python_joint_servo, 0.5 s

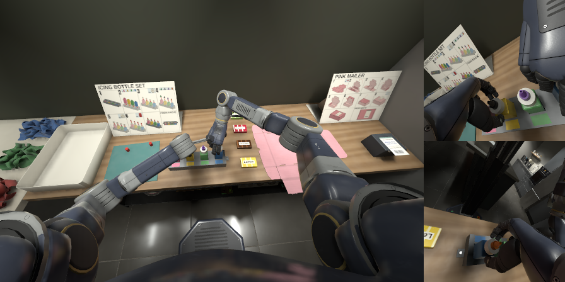R joints 13 69 -82 48 101 -99 -119, 475 -68 119, 0 0 -100, -90 44 0, 41, tips 15 19 125, 24 74 126, 6 75 126, -10 41 66, -21 39 60. L joints 33 40 -85 102 5 -92 72, 473 83 119, 0 0 -100, -97 -26 0, 40, tips 15 -19 124, 23 -74 126, 6 -74 126, -10 -40 66, -21 -39 60. Torso joints 719. Base. Camera 107 -5 710, 57 -4 -82, -7 -100 0
right.servo_j([0.226, 1.196, -1.438, 0.834, 1.765, -1.728, -2.073])
right.gripper.move(0.041)
right.move_thumb(0.015, 0.019, 0.125)
right.move_index(0.024, 0.074, 0.126)
right.move_middle(0.006, 0.075, 0.126)
right.move_ring(-0.010, 0.041, 0.066)
right.move_little(-0.021, 0.039, 0.060)
left.servo_j([0.568, 0.703, -1.491, 1.780, 0.094, -1.602, 1.260])
left.gripper.move(0.040)
left.move_thumb(0.015, -0.019, 0.124)
left.move_index(0.023, -0.074, 0.126)
left.move_middle(0.006, -0.074, 0.126)
left.move_ring(-0.010, -0.040, 0.066)
left.move_little(-0.021, -0.039, 0.060)
torso.move(0.719)
base.move(0.000, 0.000, 0.000)

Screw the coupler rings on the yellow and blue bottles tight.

right.servo_j([0.406, 1.134, -1.428, 1.031, 1.767, -1.522, -1.689])
right.gripper.move(0.015)
right.move_thumb(0.015, 0.024, 0.124)
right.move_index(0.024, 0.067, 0.125)
right.move_middle(0.007, 0.067, 0.125)
right.move_ring(-0.010, 0.040, 0.065)
right.move_little(-0.021, 0.040, 0.060)
left.servo_j([0.776, 0.794, -1.621, 1.832, 0.319, -1.290, 0.878])
left.gripper.move(0.014)
left.move_thumb(0.015, -0.033, 0.122)
left.move_index(0.023, -0.062, 0.124)
left.move_middle(0.006, -0.063, 0.124)
left.move_ring(-0.010, -0.040, 0.065)
left.move_little(-0.022, -0.039, 0.059)
